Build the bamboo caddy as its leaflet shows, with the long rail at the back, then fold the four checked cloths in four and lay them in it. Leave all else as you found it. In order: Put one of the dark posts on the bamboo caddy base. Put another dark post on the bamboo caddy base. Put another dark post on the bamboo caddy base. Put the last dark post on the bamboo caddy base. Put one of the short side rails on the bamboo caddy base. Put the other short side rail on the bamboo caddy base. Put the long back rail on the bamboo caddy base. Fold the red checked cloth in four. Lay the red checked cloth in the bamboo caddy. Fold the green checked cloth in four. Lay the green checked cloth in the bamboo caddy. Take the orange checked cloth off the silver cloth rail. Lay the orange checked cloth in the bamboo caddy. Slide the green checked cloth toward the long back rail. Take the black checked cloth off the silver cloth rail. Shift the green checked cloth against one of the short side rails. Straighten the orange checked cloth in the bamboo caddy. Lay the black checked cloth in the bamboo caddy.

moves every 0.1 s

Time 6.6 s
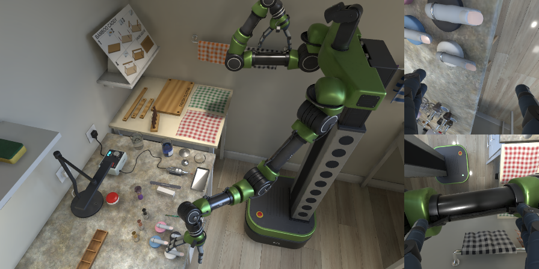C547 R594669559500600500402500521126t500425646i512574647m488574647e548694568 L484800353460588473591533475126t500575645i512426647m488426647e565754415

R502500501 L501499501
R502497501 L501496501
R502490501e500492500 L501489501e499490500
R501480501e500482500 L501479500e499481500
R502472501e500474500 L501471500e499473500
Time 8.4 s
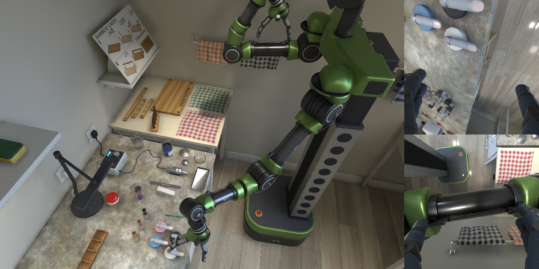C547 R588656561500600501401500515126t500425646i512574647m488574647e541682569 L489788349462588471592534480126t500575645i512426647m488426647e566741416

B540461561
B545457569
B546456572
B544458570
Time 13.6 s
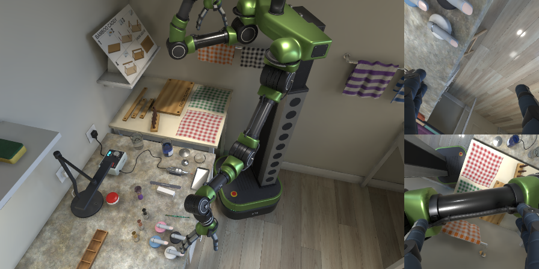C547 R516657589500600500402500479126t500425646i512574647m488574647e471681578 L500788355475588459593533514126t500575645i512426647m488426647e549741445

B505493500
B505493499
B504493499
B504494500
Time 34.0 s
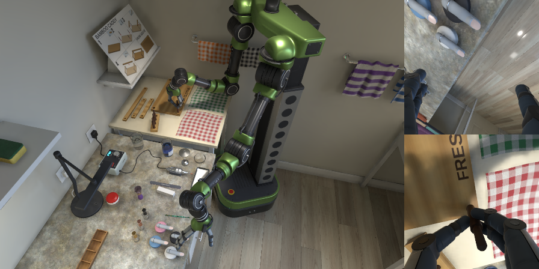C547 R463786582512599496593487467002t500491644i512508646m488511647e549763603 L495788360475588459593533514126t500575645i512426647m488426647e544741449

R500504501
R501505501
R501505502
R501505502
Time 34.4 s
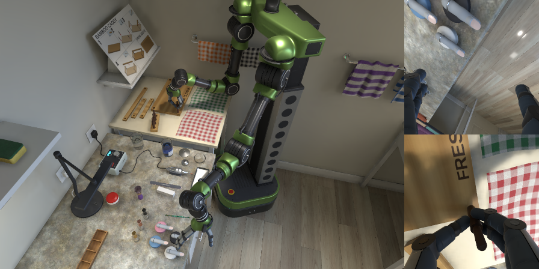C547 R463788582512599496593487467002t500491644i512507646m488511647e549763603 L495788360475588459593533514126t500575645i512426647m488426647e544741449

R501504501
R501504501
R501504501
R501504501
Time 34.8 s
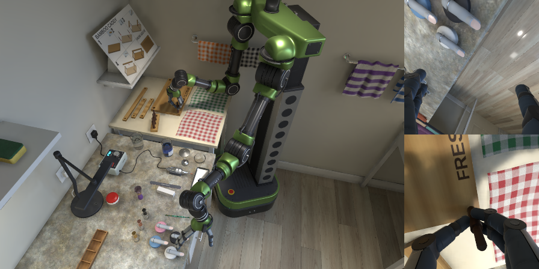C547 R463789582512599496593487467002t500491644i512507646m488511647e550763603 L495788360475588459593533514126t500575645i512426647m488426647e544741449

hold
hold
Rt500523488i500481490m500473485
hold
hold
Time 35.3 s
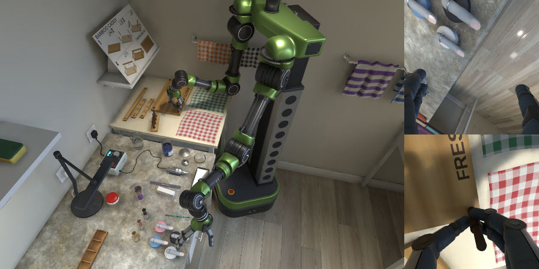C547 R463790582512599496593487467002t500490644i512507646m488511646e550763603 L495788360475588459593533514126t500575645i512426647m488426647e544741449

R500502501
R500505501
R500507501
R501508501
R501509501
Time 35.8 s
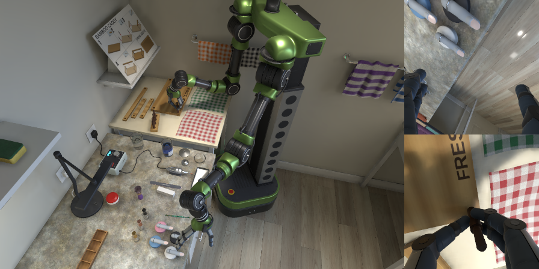C547 R463790582511599496594488467002t500490644i512507645m488510646e550763603 L495788360475588459593533514126t500575645i512426647m488426647e544741449

hold
R502510501t500525485i500481490m500477489
hold
hold
R503509501
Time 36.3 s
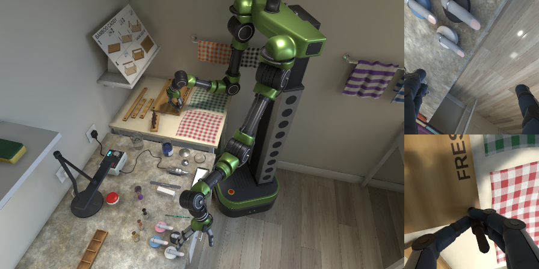C547 R463790582511599495594488467000t500492642i512506644m488512646e550763603 L495788360475588459593533514126t500575645i512426647m488426647e544741449

R503509501
R503510501
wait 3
R502510501
hold
hold
R503510501
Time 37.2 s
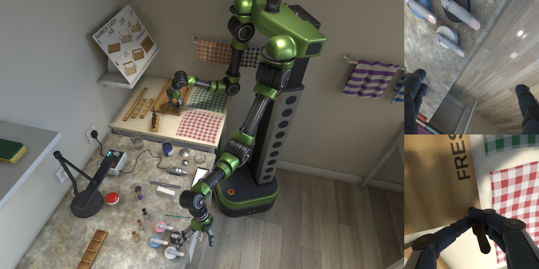C547 R463791582511599495594488467000t500493642i512505644m488513647e550763603 L495788360475588459593533514126t500575645i512426647m488426647e544741449

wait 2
R503508502
R503505502
R503503502
R503500501
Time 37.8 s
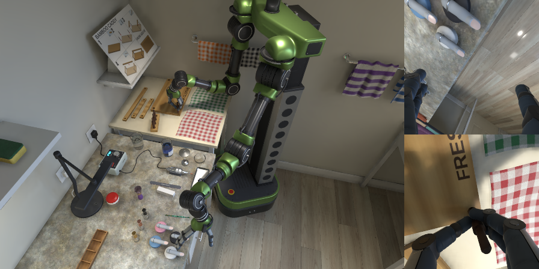C547 R463791582512599495593487467000t500493642i512505644m488513647e550763603 L495788360475588459593533514126t500575645i512426647m488426647e544741449

R502499501
R502498501
R502497501
R501496501t500519490i500485492m500476489
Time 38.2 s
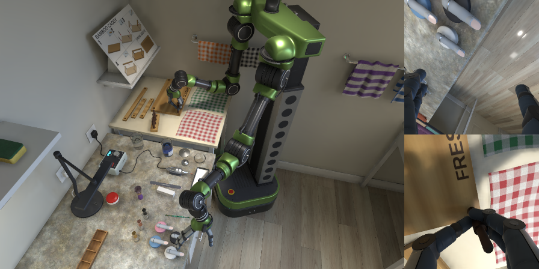C547 R463790582512599496593487467000t500494642i512505644m488513647e550763603 L495788360475588459593533514126t500575645i512426647m488426647e544741449

Rt500514494i500489495m500480492
Rm500480491
hold
hold
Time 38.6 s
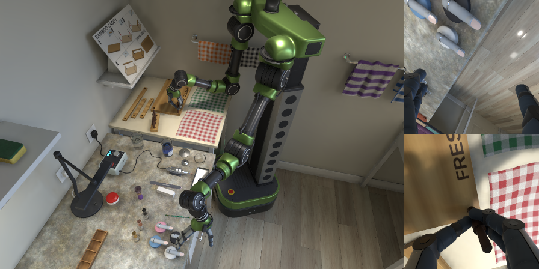C547 R463789582512599496593487467000t500493642i512505645m488513647e550763603 L495788360475588459593533514126t500575645i512426647m488426647e544741449

R501498501
R501497501
R501496501
R501496501
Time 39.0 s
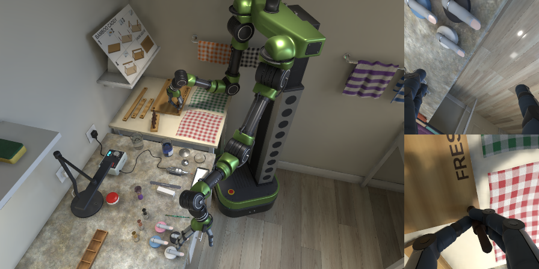C547 R463789582512599496593487467000t500493642i512505645m488513647e550763603 L495788360475588459593533514126t500575645i512426647m488426647e544741449

hold
hold
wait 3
R501502501
R501504501
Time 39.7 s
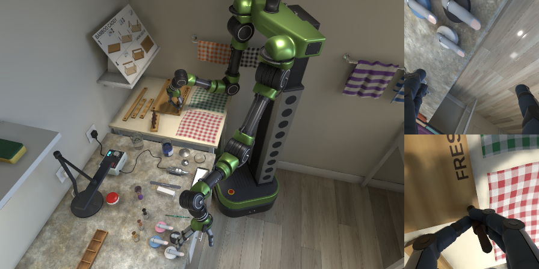C547 R463788582512599496593487467000t500493642i512505645m488513647e550763603 L495788360475588459593533514126t500575645i512426647m488426647e544741449

R501505501
R501505501
R500503500
R500502498
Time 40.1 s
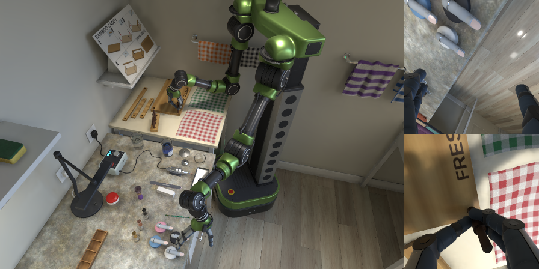C547 R463790582512599496593487467000t500493642i512505645m488513647e550763603 L495788360475588459593533514126t500575645i512426647m488426647e544741449

R500501496
R499500494
R499500492t500518491i500488494m500477490
R498500490t500520489i500487493m500475488
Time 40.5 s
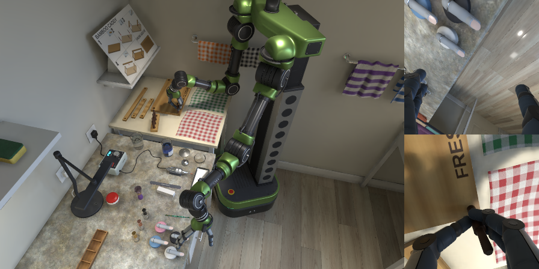C547 R463790581512599496593487467000t500493643i512504644m488514648e549763603 L495787360475588459593533514126t500575645i512426647m488426647e544741449

R498500489t500522487i500485492m500473486
R498500489m500472486
R498500489
R498500490
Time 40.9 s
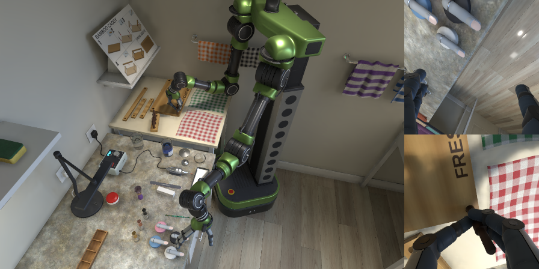C547 R463790579512599497593487467000t500494642i512504644m488514648e548763602 L495787360475588459593533514126t500575645i512426647m488426647e544741449

R498500491
hold
R499500494i500487493m500472485
R500500496
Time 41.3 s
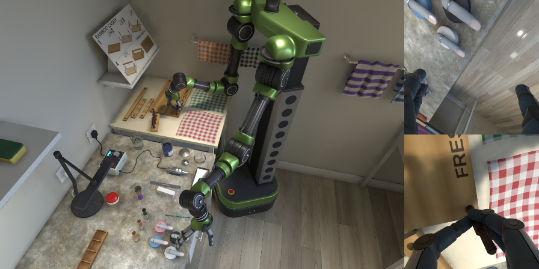C547 R462790577512599497593487467000t500494642i512503644m488514648e547763602 L495787360475588459593533514126t500575645i512426647m488426647e544741449

hold
hold
hold
hold
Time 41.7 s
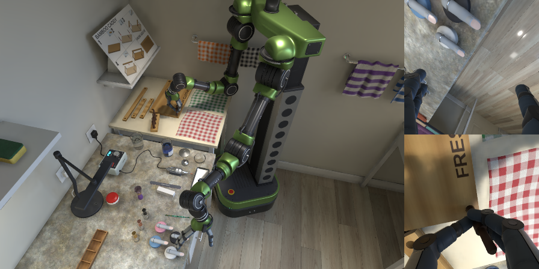C547 R462790576512599496594487467000t500494642i512502643m488514648e547763601 L495788360475588459593533514126t500575645i512426647m488426647e544741449

Ri500490496m500471485
hold
Rt500517491i500493497m500475487
Rt500508497i500497499m500488496
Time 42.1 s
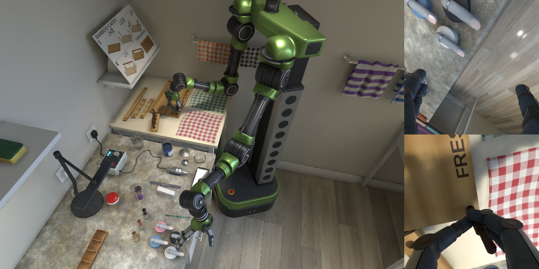C547 R462790576512599496593487467000t500494642i512502643m488514648e547763601 L495788360475588459593533514126t500575645i512426647m488426647e544741449

R500500501t500500499i500500499m500500501
Rt500499500i500502500m500501500
R499500502t500501499i500500499m500498499
Rt500500499i500501500m500499499
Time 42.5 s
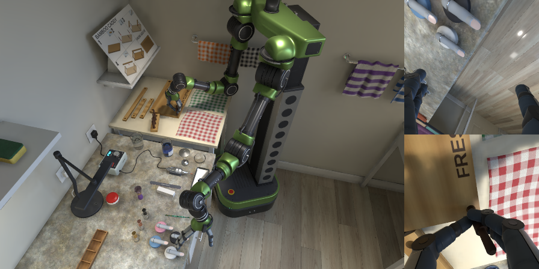C547 R462790576512599496593487467000t500493642i512502643m488517649e547763601 L495788360475588459593533514126t500575645i512426647m488426647e544741449

Rt500497500i500504500m500502499
R500499501t500488502i500516502m500506498
Rt500488503i500520503m500504497
Ri500521504m500502497
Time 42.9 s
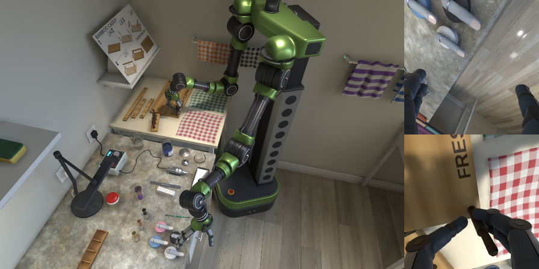C547 R461790576512599496593487467017t500484644i512514644m488522647e547763601 L495788360475588459593533514126t500575645i512426647m488426647e544741449

Rt500495502i500517503m500501499
Rt500495501i500505501m500502500
Ri500498500m500501501
hold
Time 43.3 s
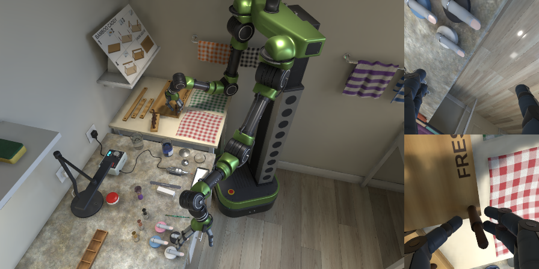C547 R461790576512599496593487467031t500477645i512526647m488523646e547763601 L495788360475588459593533514126t500575645i512426647m488426647e544741449

hold
hold
hold
hold
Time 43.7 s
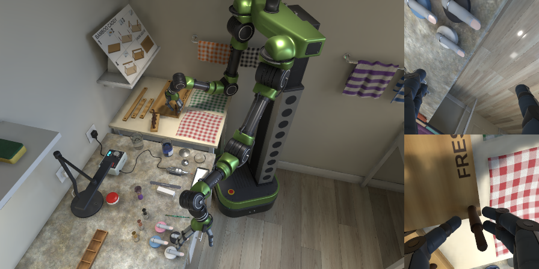C547 R461790576512599496593487467030t500476645i512523647m488523647e547763601 L495788360475588459593533514126t500575645i512426647m488426647e544741449

R501491501
R501481501t500499500
R501468501
R500459501t500499500i500501500m500501500
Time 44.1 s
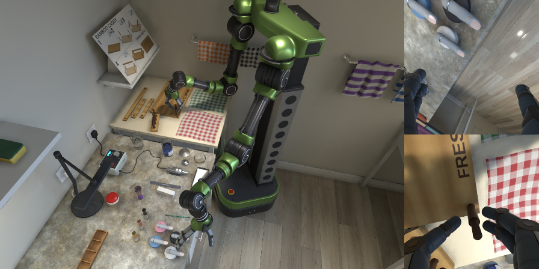C547 R461787576512599496593487467031t500476645i512523647m488523647e545762601 L495788360475588459593533514126t500575645i512426647m488426647e544741449

R496454499500499500500
R489455497500498501500
R477466493501495502500
R466479489501493504500
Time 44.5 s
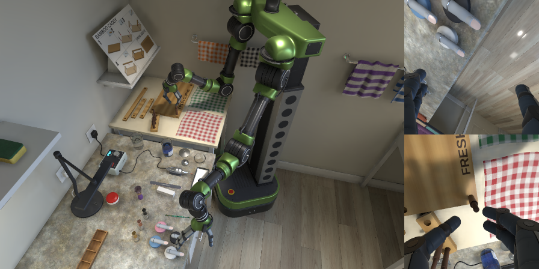C547 R458772575511599496594488468032t500475645i512524647m488524647e537761598 L495788360475588459593533514126t500575645i512426647m488426647e544741449

R458491485501492505500
R454496484501491505500
R453499483501491506500
R453500483501490506500
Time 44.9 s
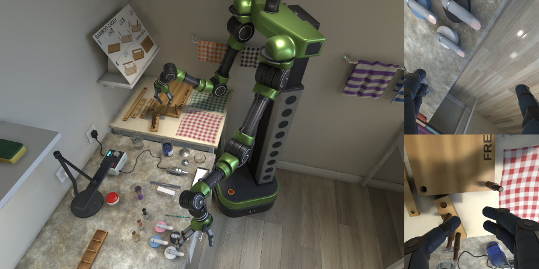C547 R445770570507600498597493477032t500475645i512524647m488524647e527758594 L495788360475588459593533514126t500575645i512426647m488426647e544741449

R454505484501490506500
R457511485501491505500m500499500
R468523490500494504500t500504499i500497499m500496499
R481535494500496503500t500501500i500498500m500498500
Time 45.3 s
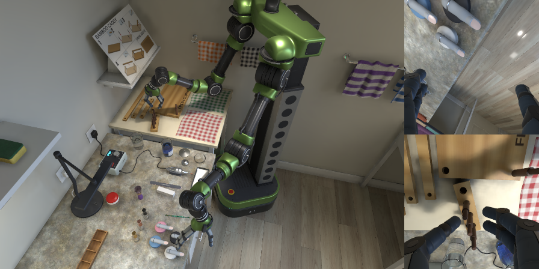C547 R431773565502600500599498487031t500476645i512524646m488523647e520754591 L495788360475588459593533514126t500575645i512426647m488426647e544741449

R492541498t500503499i500498499m500498499
R498541500t500500501i500499500m500500501
R500534501m500501500
R501527501i500500501m500500501
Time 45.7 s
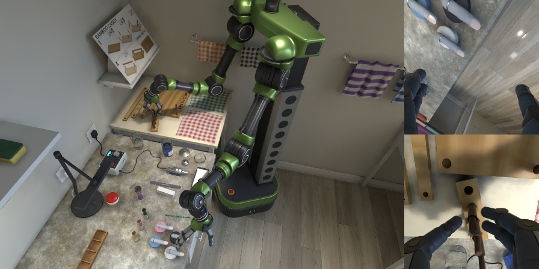C547 R428784564501600500599499488028t500477645i512522646m488522647e523756592 L495788360475588459593533514126t500575645i512426647m488426647e544741449

R501517501
hold
hold
R501501501
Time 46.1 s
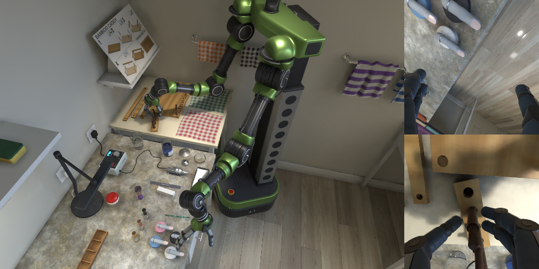C547 R428790564500600500599500488028t500477646i512522647m488522647e524756592 L495788360475588459593533514126t500575645i512426647m488426647e544741449

hold
hold
Rt500506500i500495500m500493500
hold
Rt500506500i500494500m500493500
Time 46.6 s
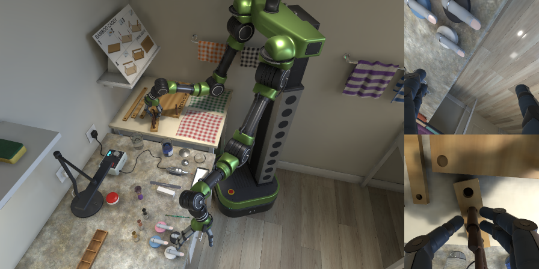C547 R429790564500600500599500488020t500481646i512519647m488517647e524756593 L495788360475588459593533514126t500575645i512426647m488426647e544741449

Rt500506500i500494500m500493499
Rt500506500i500494500m500493500
Rt500506500i500494500m500494500
Rt500501500i500494500m500499500
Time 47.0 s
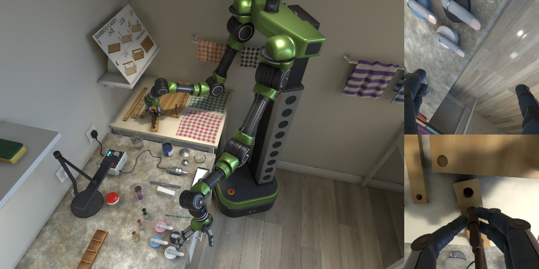C547 R429790564500600500599500488008t500487646i512513647m488511648e524756593 L495788360475588459593533514126t500575645i512426647m488426647e544741449

Rt500504498i500497499m500497498
Rt500509496i500494497m500493497
Rt500511495m500492497
Ri500493497
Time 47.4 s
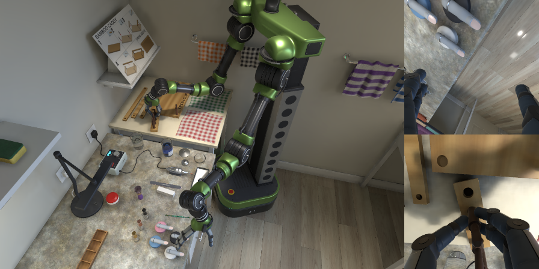C547 R429790564500600500599500488005t500489645i512512647m488509647e524756593 L495788360475588459593533514126t500575645i512426647m488426647e544741449

Ri500492496
Ri500491496
hold
hold
R501493501t500510496i500490496m500493497
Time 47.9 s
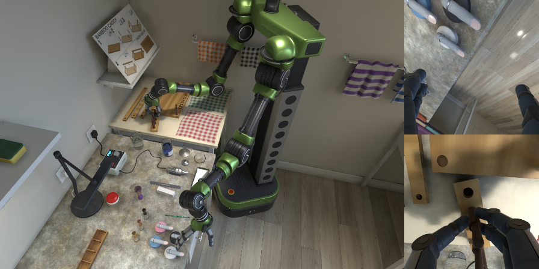C547 R429790564500600500599500488005t500489645i512512647m488508646e524756593 L495788360475588459593533514126t500575645i512426647m488426647e544741449

R501486501
R501478504500501500500
R500474508500502500500
R497480517500505499500
